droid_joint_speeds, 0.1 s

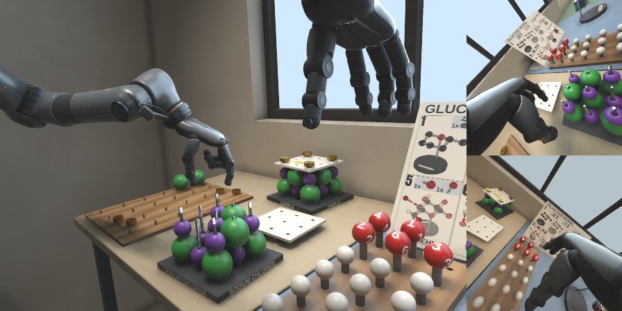R joints -5 135 -15 134 65 -21 72, 502 -340 293, 0 0 -100, 100 0 0, 96, tips 17 -13 122, 29 106 123, 6 107 125, -18 107 121. L joints 39 44 -60 115 32 -61 39, 531 14 142, 0 0 -100, -80 60 0, 36, tips 17 -10 124, 27 -82 125, 6 -44 75, -13 -41 67. Torso joints 734. Base. Camera 174 -570 329, 57 80 -20, 80 -59 -8

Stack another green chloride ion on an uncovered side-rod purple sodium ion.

[-0.01, 0.00, 0.01, 0.00, 0.00, -0.01, 0.00, 0.00, 0.000, 0.000, 0.000, 0.000, 0.000, 0.000, 0.000, 0.000, 0.000, 0.000, 0.000, 0.000, -0.14, 0.52, 0.20, -0.07, 0.58, 0.49, -0.65, 0.62, 0.000, 0.000, 0.000, 0.000, 0.000, 0.000, 0.000, 0.000, 0.000, 0.000, 0.000, 0.000, 0.000, 0.000, 0.000, 0.00]
